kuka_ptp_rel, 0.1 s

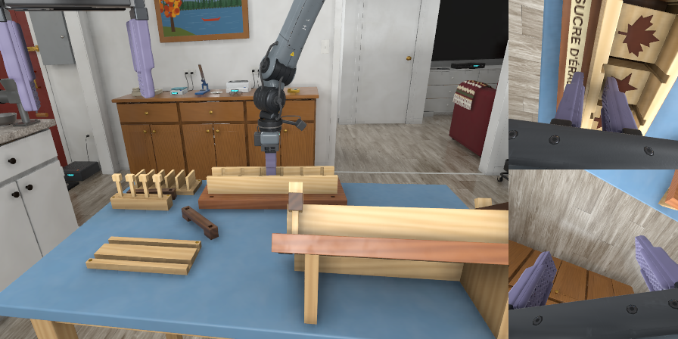R joints 124 -7 -122 117 -44 16 -149, 317 46 1227, 0 0 -100, 0 100 0, 94. L joints 9 80 -123 102 26 -21 -37, -81 477 911, 0 0 -100, 84 -54 0, 24. Torso joints 765. Base. Camera 680 42 1263, -83 41 -37, 46 89 -5

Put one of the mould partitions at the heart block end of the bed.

R: PTP_REL {A1 -0.02, A2 -0.04, A3 0.01, A4 -0.05, A5 0.01, A6 0.00, A7 0.01}
L: PTP_REL {A1 0.03, A2 0.61, A3 -0.01, A4 0.64, A5 0.04, A6 0.01, A7 -0.36}
